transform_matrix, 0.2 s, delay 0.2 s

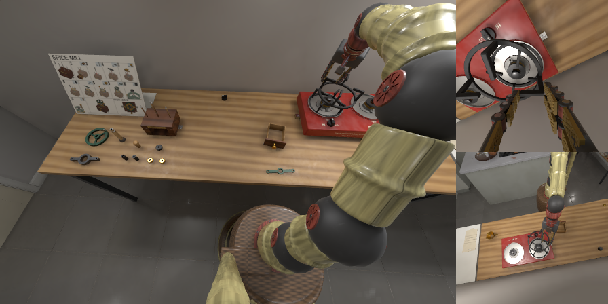R 698 -240 252, 36 -19 -91, 49 87 2, 46. Base. Camera 43 192 735, 47 2 -88, 5 -100 0
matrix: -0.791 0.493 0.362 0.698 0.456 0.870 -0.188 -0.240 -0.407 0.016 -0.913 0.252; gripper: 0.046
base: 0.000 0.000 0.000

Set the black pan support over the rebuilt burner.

matrix: -0.727 0.600 0.335 0.719 0.547 0.800 -0.247 -0.343 -0.416 0.004 -0.909 0.260; gripper: 0.035
